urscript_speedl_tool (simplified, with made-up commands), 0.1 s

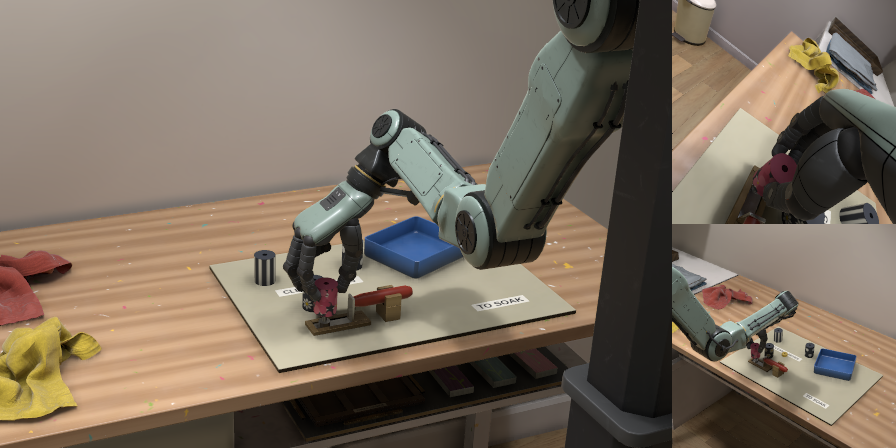R 5 844 1575, 0 100 0, -93 0 -37, 29, tips 20 32 149, 30 80 150, 8 81 149, -13 51 67. Base. Camera 933, 1 42 91, 100 -2 0

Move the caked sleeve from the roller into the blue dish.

speedl(in_tool([0.011, 0.002, -0.006, 0.01, -0.05, 0.00]), a=5)
rq_move(223)
set_thumb([0.000, 0.000, 0.000])
set_index([0.000, 0.000, 0.000])
set_middle([0.000, 0.000, 0.000])
set_ring([0.000, 0.000, 0.000])
set_base([0.000, 0.000, 0.00])
